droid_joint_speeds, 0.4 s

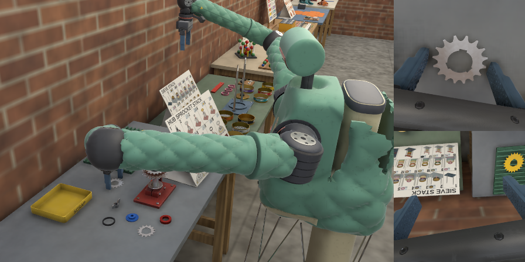R joints 143 77 -116 104 -73 112 -153, 609 -591 1261, 0 0 -100, 0 100 0, 110. L joints 100 27 -116 101 95 -67 62, 752 24 832, -1 0 -100, 17 99 0, 79. Torso joints 616. Base. Camera 188 1299 1738, 16 -88 -44, -98 -20 4

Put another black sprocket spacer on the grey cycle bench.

[0.00, 0.00, 0.00, 0.01, 0.00, 0.00, 0.00, 0.00, 0.12, 0.09, 0.07, 0.19, 0.06, -0.10, 0.07, 0.48, 0.003, 0.000, 0.000, 0.000]
